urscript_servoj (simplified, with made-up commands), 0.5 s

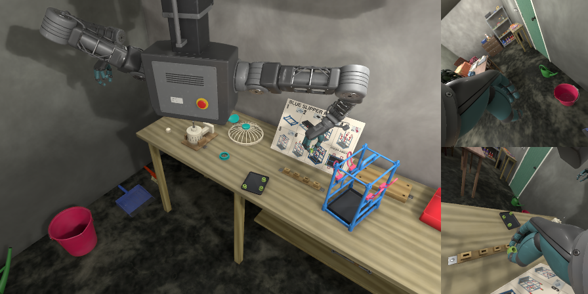R joints 44 104 -90 106 -54 65 45, 191 -504 173, 0 0 -100, -42 91 0, 11, tips 15 35 124, 23 62 125, 6 61 124, -10 42 56. L joints 43 144 -54 140 108 -101 166, 113 522 453, -1 1 -100, 95 -30 -1, 26, tips 15 -26 124, 24 -68 126, 6 -67 125, -10 -40 66. Torso joints 514. Base. Camera -968 -420 1078, 74 25 -63, 29 -96 -3
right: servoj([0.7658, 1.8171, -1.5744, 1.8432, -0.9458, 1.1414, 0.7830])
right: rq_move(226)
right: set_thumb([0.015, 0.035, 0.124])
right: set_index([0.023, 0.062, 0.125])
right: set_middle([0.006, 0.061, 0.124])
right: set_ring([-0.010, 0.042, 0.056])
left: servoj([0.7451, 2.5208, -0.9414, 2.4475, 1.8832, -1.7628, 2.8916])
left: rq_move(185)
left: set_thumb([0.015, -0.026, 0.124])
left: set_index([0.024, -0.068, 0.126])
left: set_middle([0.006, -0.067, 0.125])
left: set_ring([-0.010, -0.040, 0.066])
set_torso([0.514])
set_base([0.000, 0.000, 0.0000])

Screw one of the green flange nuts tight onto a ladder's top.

right: servoj([0.7928, 2.0143, -1.5835, 1.7557, -0.6937, 1.1887, 0.8019])
right: rq_move(255)
right: set_thumb([0.016, 0.044, 0.121])
right: set_index([0.022, 0.056, 0.123])
right: set_middle([0.006, 0.057, 0.123])
right: set_ring([-0.010, 0.043, 0.056])
left: servoj([0.7450, 2.5209, -0.9399, 2.4470, 1.8840, -1.7639, 2.8918])
left: rq_move(184)
left: set_thumb([0.015, -0.025, 0.124])
left: set_middle([0.006, -0.068, 0.125])
left: set_ring([-0.010, -0.041, 0.065])
set_base([0.000, 0.000, -0.0001])
